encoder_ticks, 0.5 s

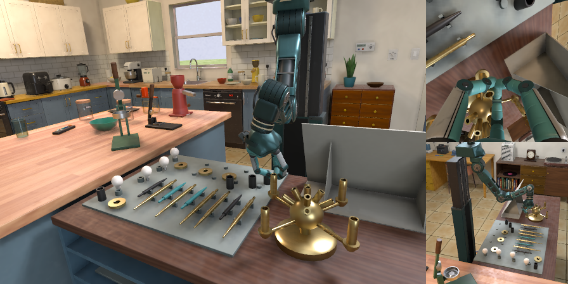R joints -10 29 90 -21 -114 -124, 486 76 128, -27 25 -93, -48 80 36, 0, tips 0 -9 150, 2 1 146, -8 4 149. Torso joints 801. Base. Camera 1202 289 481, -82 -48 -31, -49 87 -6
1936,2376,3067,1804,749,642,0,0,-9,150,2,1,146,-8,4,149,801,0,0,2048

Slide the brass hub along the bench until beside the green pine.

1933,2380,3060,1805,751,647,0,0,-5,152,5,3,152,-6,3,153,801,0,0,2048
